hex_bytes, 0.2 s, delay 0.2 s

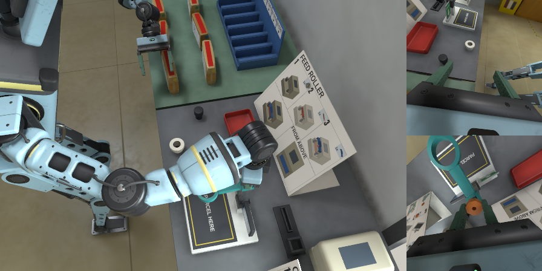R 115 857 387, 0 100 1, 12 -1 99, 34. L -180 925 854, 15 58 -80, -99 1 -17, 93. Base. Camera 1875, -1 85 52, 100 1 0

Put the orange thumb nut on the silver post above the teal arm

800803835800800800C60800800800800800800277800800800
